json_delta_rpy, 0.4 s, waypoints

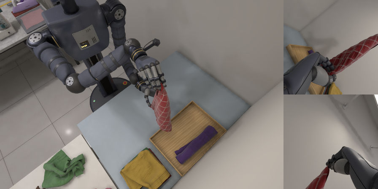R 677 114 1302, 86 -9 -50, 50 -5 87, 0, tips 13 50 123, 23 53 127, 1 51 127, -13 47 122, -27 49 109. L 607 114 1007, 83 -54 8, -54 -84 -3, 14, tips 16 -31 125, 21 -60 125, 4 -61 125, -13 -61 121, -28 -61 109. Base. Camera 936 -92 1835, -44 20 -88, 54 84 -8

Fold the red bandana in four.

{"right": {"position": {"x": -0.1, "y": 0.1, "z": 0.1}, "thumb": {"thumb_x": 6.5, "thumb_y": 32.9, "thumb_z": -19.5}, "index": {"index_x": -4.5, "index_y": -25.3, "index_z": -12.3}, "middle": {"middle_x": 4.2, "middle_y": -13.2, "middle_z": -7.1}, "little": {"little_x": 0.1, "little_y": 0.1, "little_z": 0.0}}, "left": {"position": {"x": -0.1, "y": 0.0, "z": 0.0}, "grip": 0.00, "thumb": {"thumb_x": -0.5, "thumb_y": -8.0, "thumb_z": 0.0}, "index": {"index_x": 0.0, "index_y": 8.5, "index_z": 0.1}, "middle": {"middle_x": 0.0, "middle_y": 9.1, "middle_z": 0.1}, "ring": {"ring_x": 0.0, "ring_y": 8.1, "ring_z": 0.0}, "little": {"little_x": 0.4, "little_y": 8.2, "little_z": 0.0}}, "base": {"forward": 0.2, "left": 0.0, "turn_left": 0.0}}
